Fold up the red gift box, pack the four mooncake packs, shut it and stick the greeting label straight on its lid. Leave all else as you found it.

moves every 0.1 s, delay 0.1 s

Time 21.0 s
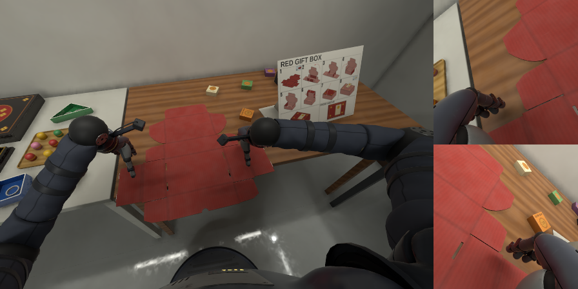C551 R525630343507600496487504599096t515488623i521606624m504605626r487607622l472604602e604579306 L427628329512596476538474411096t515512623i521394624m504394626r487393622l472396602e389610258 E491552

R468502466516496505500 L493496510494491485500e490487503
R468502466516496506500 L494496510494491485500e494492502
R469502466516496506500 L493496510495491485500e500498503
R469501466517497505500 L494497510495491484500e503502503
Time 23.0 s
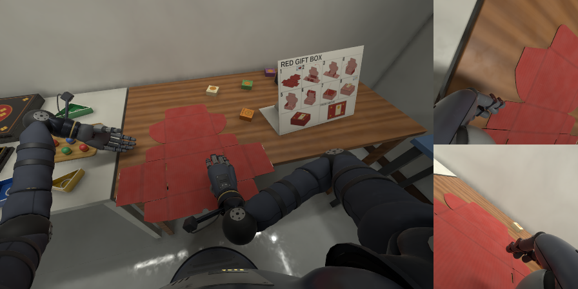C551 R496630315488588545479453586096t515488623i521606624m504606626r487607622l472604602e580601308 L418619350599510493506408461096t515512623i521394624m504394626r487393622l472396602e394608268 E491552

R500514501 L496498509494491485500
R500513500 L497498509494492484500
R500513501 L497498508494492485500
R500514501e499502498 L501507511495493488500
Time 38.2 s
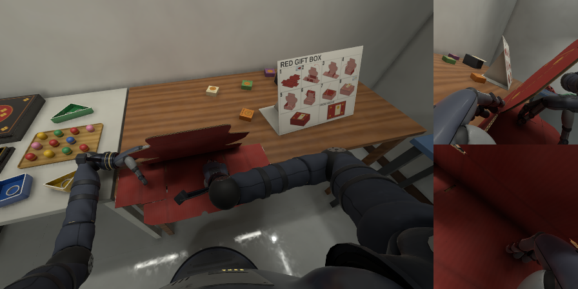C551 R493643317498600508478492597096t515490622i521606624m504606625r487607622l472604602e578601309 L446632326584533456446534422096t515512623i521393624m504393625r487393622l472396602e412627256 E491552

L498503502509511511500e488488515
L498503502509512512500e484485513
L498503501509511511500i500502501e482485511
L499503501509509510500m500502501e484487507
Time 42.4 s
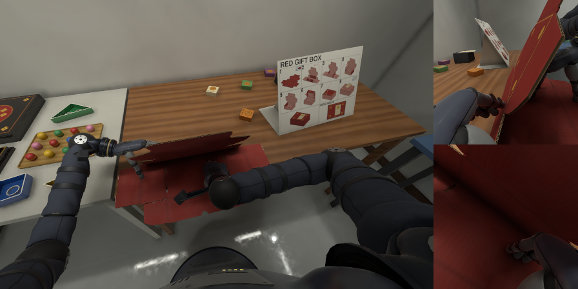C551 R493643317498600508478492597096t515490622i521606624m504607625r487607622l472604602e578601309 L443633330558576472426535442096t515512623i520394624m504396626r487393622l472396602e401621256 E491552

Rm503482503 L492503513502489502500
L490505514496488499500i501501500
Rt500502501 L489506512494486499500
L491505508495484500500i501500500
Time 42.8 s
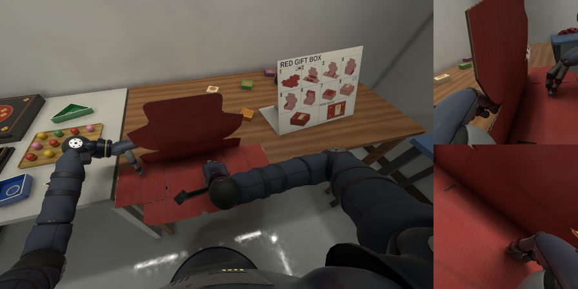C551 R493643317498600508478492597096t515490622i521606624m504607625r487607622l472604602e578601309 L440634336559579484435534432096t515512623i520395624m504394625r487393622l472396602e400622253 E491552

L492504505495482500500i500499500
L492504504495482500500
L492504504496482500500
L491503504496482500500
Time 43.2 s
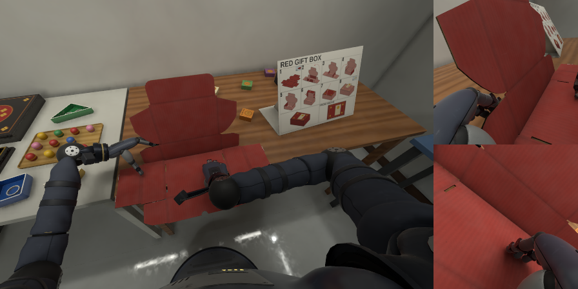C551 R493643317498600508478492597096t515490623i521606624m504606625r487607622l472604602e578601309 L437636338562578493455528415096t515512623i521394624m504394625r487393622l472396602e400623246 E491552

L478502502496487500500
Rm503483503 L460502500
L449500496
L447498492
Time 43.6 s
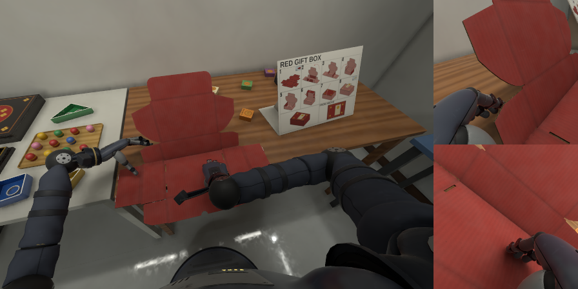C551 R493643317498600508478492597096t515490623i521606624m504606625r487607622l472604602e578601309 L427636339562578501472524407096t515512623i521394624m504394625r487393622l472396602e397623241 E491552

L463498493
L485499498500500500500
L497501501
hold
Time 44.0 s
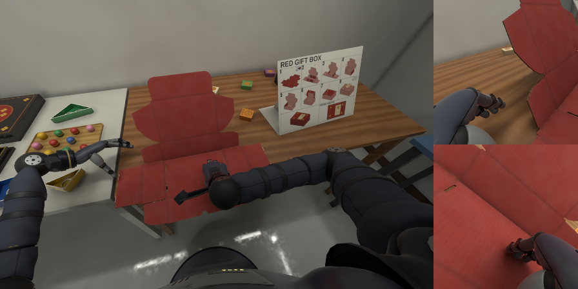C551 R494643317498600508478492597096t515490623i521606624m504606625r487607622l472604602e579601309 L412635336562578501472524407096t515512623i521394624m504394625r487393622l472396602e392619240 E491552

L500501501
L500500501
R501509496e502496499 L500497501e500496500
R501502496e501489499 L500490501e500489500
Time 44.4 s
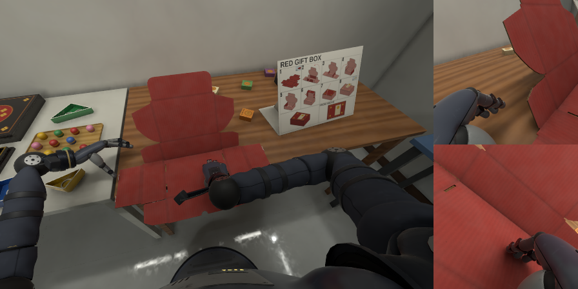C551 R493643317498600508478492597096t515490623i521606624m504606625r487607622l472604602e578601309 L412635336562578501472524407096t515512623i521394624m504394625r487393622l472396602e392619240 E491552

R500493497t500502500e501483499 L500483501e500482500
R500484498m501488501e501479499 L500477500e499478500
R501475500t500498500m499504499e501477500 L501473500e499477500
R501474500t500496500m498513498e501477501 L500475500e499478500
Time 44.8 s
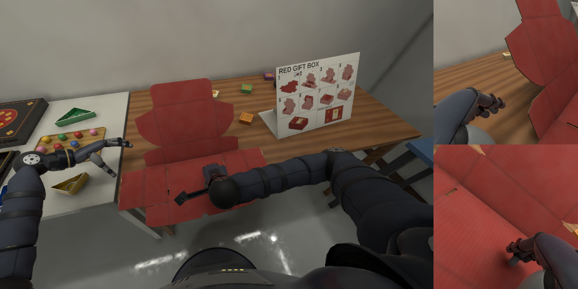C551 R494645315499600504477496597091t515492623i521606624m507590628r487607622l472604602e579602309 L412634336562578501472524407096t515512623i521394624m504394625r487393622l472396602e392620239 E491552

R501480500m498514498e500479500 L500480500e500480500
R500482500m498510498e500480500 L500482500e501480500
R500481500e500480500 L500481500e501480500
R500480500e499480500 L500480500e500480500
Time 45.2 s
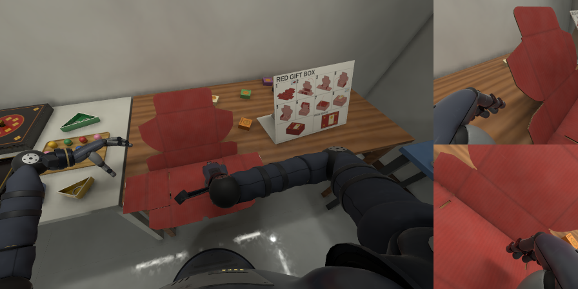C551 R494644315499600503477497597096t515488623i521606624m504605626r487607622l472604602e579601309 L412634336562578501472524407096t515512623i521394624m504394625r487393622l472396602e392620239 E491552

R500480500e500481500 L500480500e500480500
R500480500e500481500 L500480500e500480500
R500482500e500481499 L500482500e501481499
R500481500e500480500 L501481500e501480499
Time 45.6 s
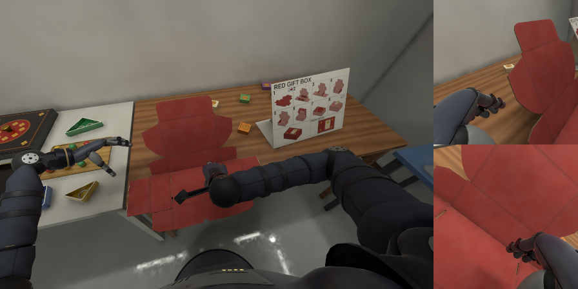C551 R494644315499600503477497597096t515488623i521606624m504606625r487607622l472604602e579601309 L412634336562578501472524407096t515512623i521394624m504394625r487393622l472396602e391620239 E491552

R500481499e500480500 L501481500e501480499
R500484499e500481499 L500484500e501481499
R500490500e500486498 L500490500e502485499
Re500493499
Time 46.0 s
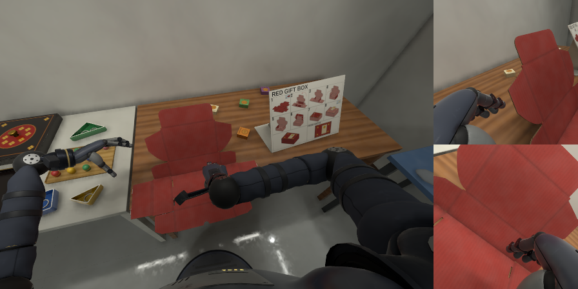C551 R494645315499600503477497597096t515488623i521606624m504606625r487607622l472604602e579600309 L412635336562578501472524407096t515512623i521394624m504394625r487393622l472396602e392619239 E491552

L500500500
hold
hold
hold
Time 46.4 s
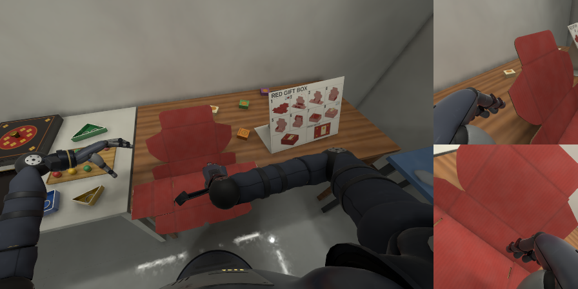C551 R494646315499600503477497597096t515488623i521606624m504606625r487607622l472604602e579601308 L412636336562578501472524407096t515512623i521394624m504394625r487393622l472396602e392619239 E491552

R502504495505500501500 L508504496502506504500
R504508491509500502500 L515508493505513509500
R505510489510500503500 L519510492506515510500
R504510489511501503500 L519510492505515510500
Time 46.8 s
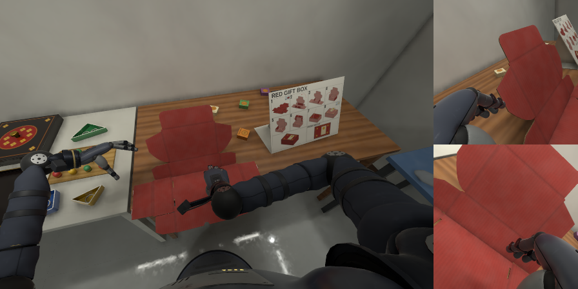C551 R495648313497599512477488597096t515488623i521606624m504607625r487607622l472604602e580603307 L416638334555583498459525412096t515512623i521394624m504394625r487393622l472396602e392619239 E491552

R504511489511501502500 L519511492505515510500
R503511489511500502500 L518510492505516510500
R504510489511500502500e499509493 L518510491505516510500
R504510489511500503500 L519510491506515510500
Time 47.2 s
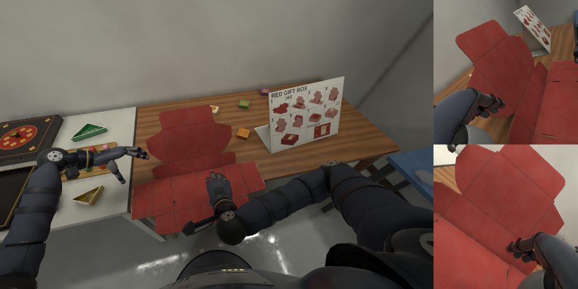C551 R496653309494596528478471593096t515488623i521606624m504607625r487607622l472604602e580608303 L423643331541591493436523427096t515512623i521394624m504394625r487393622l472396602e392619241 E491552

R504510490511500503500 L519510492506515510500
R504511489510500503500 L519511492505515510500
R503511489510500503500e501513485 L518511491505515510500
R503511490511500502500e504516480 L518511491505515510500
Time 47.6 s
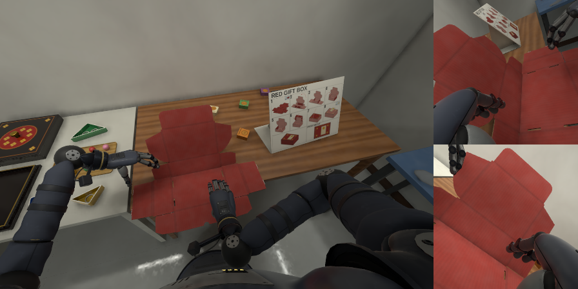C551 R498657305489590543480456588096t515488623i521606624m504607625r487607622l472604602e579612299 L431648327525597493418517445096t515512623i521394624m504394625r487393622l472396602e393619242 E491552

R504511489511500502500e506517476 L519510491505515510500
R505511489511500502500e507516476 L519511491505515510500
R504511490511500503500e506515476 L520512492506515510500
R503512491510500503500e505514475 L521514494505514509500
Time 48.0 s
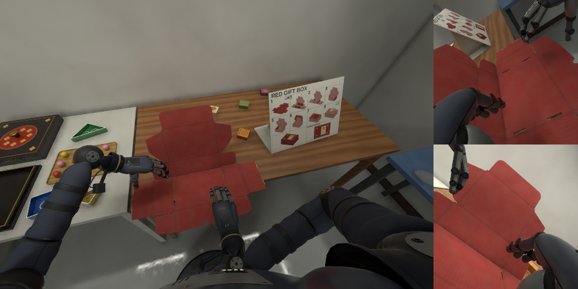C551 R499661301487581557482441579096t515488623i521606624m504607625r487607622l472604602e581619289 L438653323509600497406507466096t515512623i521394624m504394625r487393622l472396602e394620244 E491552

R502516492508500502500e504513476 L525522500503509505500
R500522494505500501500e501511478 L530532507
R498527497 L534538511
R497530499 L533537512
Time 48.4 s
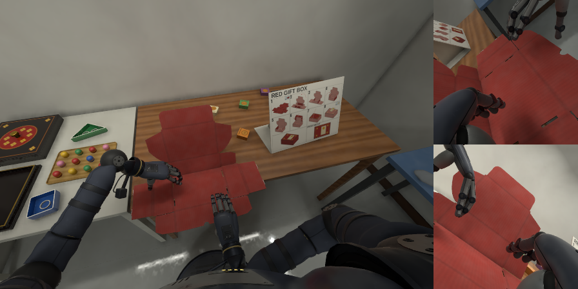C551 R499669298485574565483433573096t515488623i521606624m504607625r487607622l472604602e583625279 L449665324502600500403502477096t515512623i521394624m504394625r487393622l472396602e399623247 E491552

R497531500 L522530509
R497529501 L509522505
R496519506 L503518502
R495507513 L502517501
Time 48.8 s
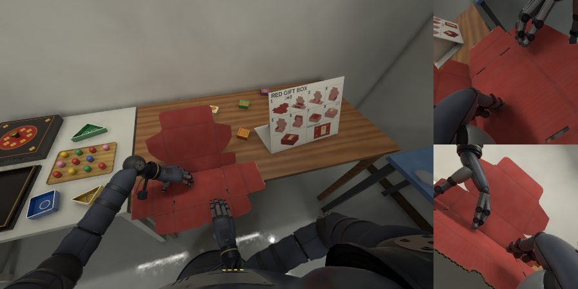C551 R498682299485574565483433572096t515488623i521606624m504607625r487607622l472604602e578628274 L457677328502600500403502477096t515512623i521394624m504394625r487393622l472396602e408626250 E491552

R495502518e496497511 L501514500500500501500
R497500519 L500513499m498498501
R498491513 Lt500496501
R499480505
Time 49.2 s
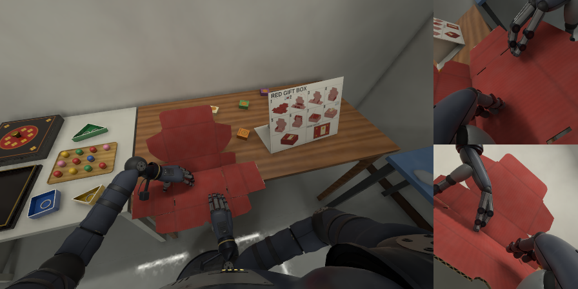C551 R496682306485574565483433572096t515488623i521606624m504607625r487607622l472604602e576627278 L458677329503600502403504477096t516516622i521394624m505396624r487393622l472396602e409627251 E491552

R500475501499500500500 Lt499494502m497496502
R500475502 Lt499493502m497496502
R499475504498500500500e506493509 Lm497495502
R498475507498500499500e505493511 Lt499493502
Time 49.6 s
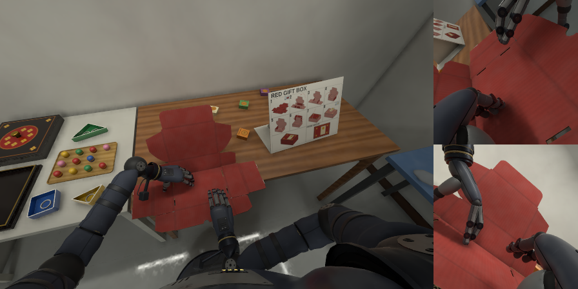C551 R496672306485575564483434573096t515485622i521606624m504607625r487607622l472604602e580625281 L458677329503600503403504477096t515515622i521394624m505395625r487393622l472396602e409627252 E491552

R498476511497500499500e505492511 Lt499493502m498495501
R497477515496500499500t500506502e504492512 Lt499493502
R495479518495500499500t500507502e503491513 Lt499493502m499495501
R494482521496500500500t500508503e501492513 Lt499493502
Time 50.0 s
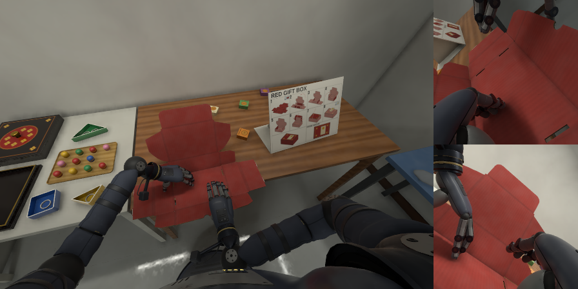C551 R496662310486578561482438576096t515483621i521606624m504607625r487607622l472604602e582622285 L458677329503600503403504477096t515514622i521394624m503394625r487393622l472396602e409627252 E491552

R494485524496500500500t500509503e500491513 Lt499492502
R494489526496500499500t501509503e499491513
R494493529496500499500t501510503e498492513
R494498529496501499500t502509502e497493512 Lm500495500
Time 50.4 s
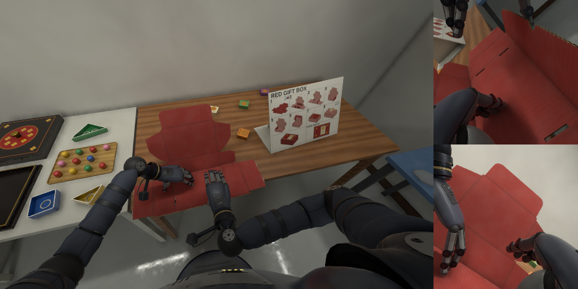C551 R493656318487582556481443580096t514486622i521606624m504607625r487607622l472604602e582618291 L458677329503600503403504476096t515513623i521394624m503394626r487393622l472396602e409627252 E491552

R494503529496501499500e496493511
R494507530497500500500 Lt499492502
R494511528t502507502
R495513525t501505501 Lt498493501
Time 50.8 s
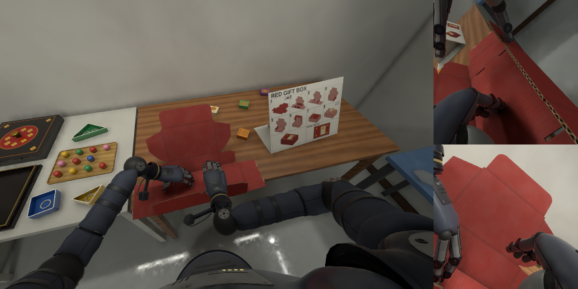C551 R491657329488585552481447583096t515490623i521606624m504607625r487607622l472604602e581616295 L458677329503600503403504476096t515512623i521394624m504393626r487393622l472396602e409627252 E491552

R497510517t501503500 Lt498494501
R500504506t501501500 Lt498495501
R505496488e504501498 Lm500496500
R511491475t501502501e509501494
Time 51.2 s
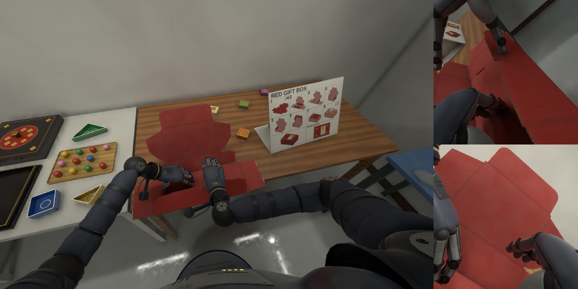C551 R490659333487585552481447582096t516490623i521606624m504607625r487607622l472604602e580615296 L458677329503600503403503476096t516512623i521394624m504393626r487393622l472396602e409627251 E491552

R522497474499500499500t500503501e519499490 Lt498495501
R533505480498500499500t499502500e529495487 Lm500496500
R538508485498500499500t499501500e534491486
R539509487498500499500e534488487 Lt497495501
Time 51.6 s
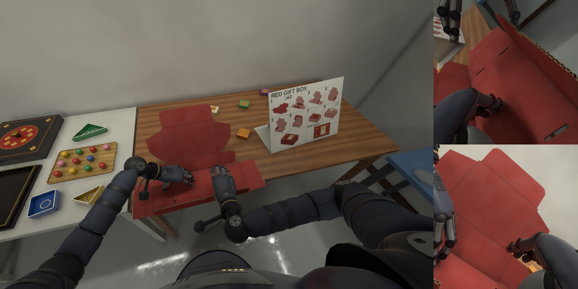C551 R501658322488586550480448583096t516492623i521606624m504607625r487607622l472604602e588614292 L458677329503600503403503476096t516513622i521394624m504393625r487393622l472396602e409627252 E491552

R539506495498500500500t499497500e535483489 Lm500496500
R540504504t499496500e535478491 L501514498
R541502510e535474491
R539502512e531474491
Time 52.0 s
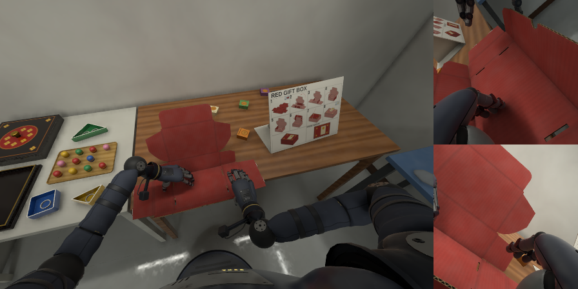C551 R516660319488586549480450584096t515489623i521606624m504607625r487607622l472604602e603607287 L458677329503600502403503476096t515513622i521394624m504393625r487393622l472396602e409627252 E491552

R524501508
R508501504
hold
R500501503 Lt497494501
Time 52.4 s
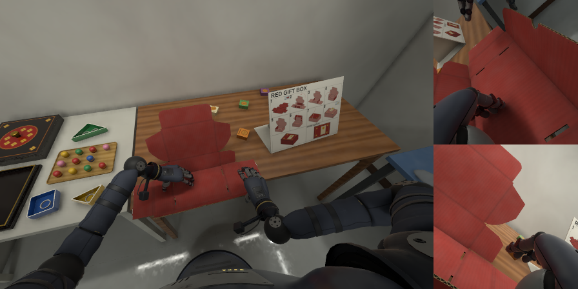C551 R526660322488586549480450584096t515488623i521606624m504607625r487607622l472604602e612600285 L458677329503600503403503476096t515513622i521394624m504394625r487393622l472396602e409627251 E491552

Lm500496501
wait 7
Lt496495501
Lm500497501
hold
hold
Lt496494501
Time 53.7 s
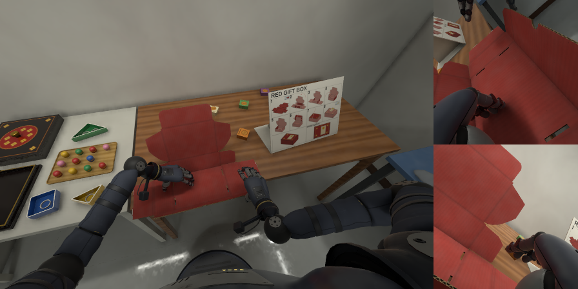C551 R527660322488586549480450584096t515488623i521606624m504607625r487607622l472604602e612600285 L458677329503600503403504476096t515513622i521394624m504394625r487393622l472396602e409627251 E491552

Lm501496501
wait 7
R497501514501499500500 Lm500497500
R493499526502499501500
R490495530503499501500
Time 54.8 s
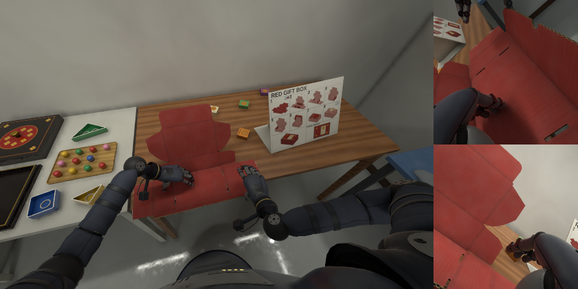C551 R526659326488586550480448583096t515488623i521606624m504607625r487607622l472604602e611599285 L458677329503600503403503476096t515513622i521394624m504393625r487393622l472396602e409627251 E491552

R487492529504499501500e490499513
R482493523503500501500
R476495518
R472499513t502502501
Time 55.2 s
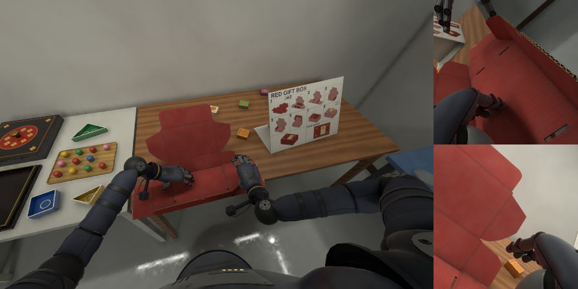C551 R519656335486583554480445581096t513486622i521606624m504607625r487607622l472604602e607600290 L458677329503600503403503476096t515513622i521394624m504393625r487393622l472396602e409627251 E491552

R470502508497500499500t504502501
R469506503492500498500e474509515 Lt496494500
R470510500488500497500t505501500e473507516
R474515495485500496500e475507512 Lm501497501
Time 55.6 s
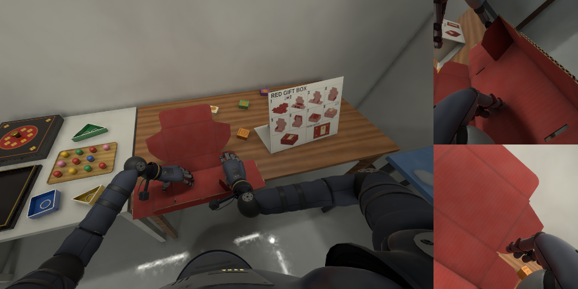C551 R507657337488587547479451585096t514489623i521606624m504607625r487607622l472604602e597604296 L457677329502600503403503476096t515513622i521394624m504393625r487393622l472396602e409627251 E491552

R478516491484500496500e478507509
R482517488484500496500t502498500e480506507 Lt493494501
R486517487485500496500e482505506 Lt496495501
R492511492490500498500t501498500 Lm500498501
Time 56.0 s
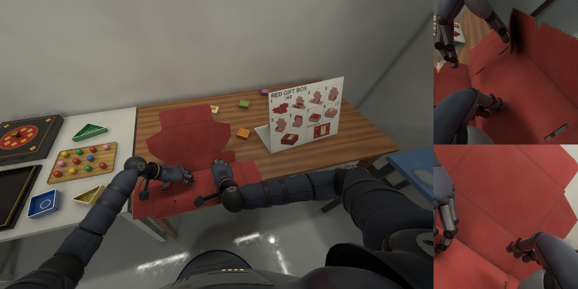C551 R498665332494596526476473593096t517489623i521606624m504607625r487607622l472604602e587607300 L458677329503600502403503476096t515513622i521394624m504393625r487393622l472396602e409627251 E491552

hold
R500502502
R501498502t499498499 Lt497494501
R503481503
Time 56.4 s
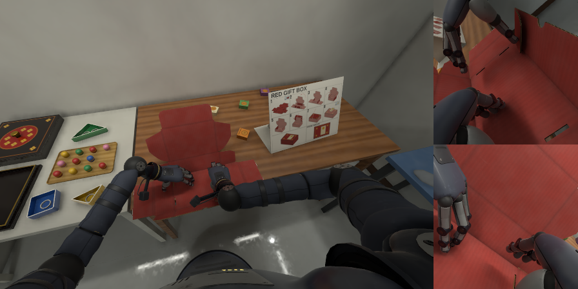C551 R497666330494598520476479595096t517488623i521606624m504607625r487607622l472604602e585608301 L458677329503600503403503476096t515513622i521394624m504394625r487393622l472396602e409627251 E491552

R507464506499500500500
R518470511493499504500t499499499e527476504
R530485517487498508500e542468497
R537494520485497510500t499500500e547465490
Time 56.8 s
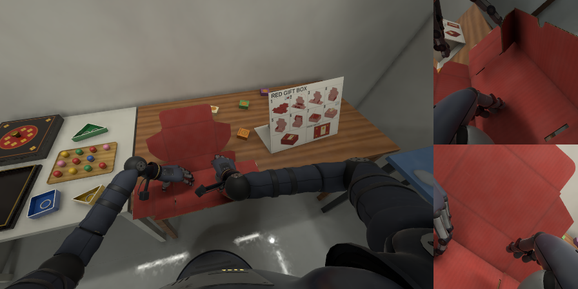C551 R502655332491599514476484596096t516487622i521606624m504607625r487607622l472604602e591602303 L458677329503600502403503476096t515513622i521394624m504393625r487393622l472396602e409627252 E491552

R537496521485497511500e544465487
R537496521485497511500
R537496521484497511500t500501501
R537497520484497510500 Lm500498502
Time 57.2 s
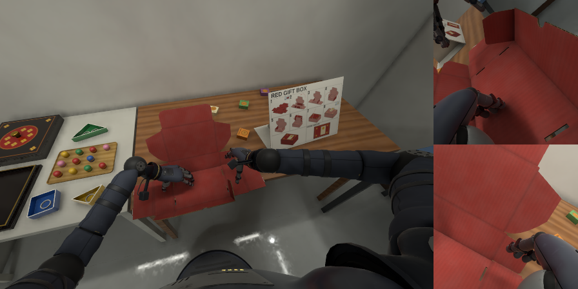C551 R517652339475597491472501596096t515487622i521606624m504607625r487607622l472604602e609587298 L458677329503600503403503476096t515513622i521394624m504393625r487393622l472396602e409627251 E491552

R535498520485498510500
R529503523487498509500
R521511528490498508500 Lm500498501
R508522533494499505500
